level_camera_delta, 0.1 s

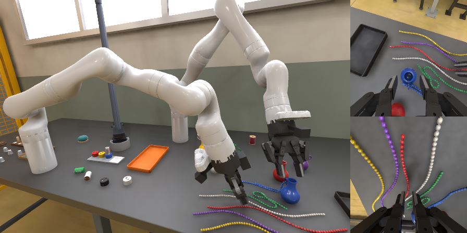R 171 351 391, 40 92 -4, 9 0 100, 15. L 326 301 426, 0 87 -50, -100 0 -1, 46. Camera 397, -1 28 96, 100 5 0

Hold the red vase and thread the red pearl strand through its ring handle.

R506513499500500499500 L500470508500500500500
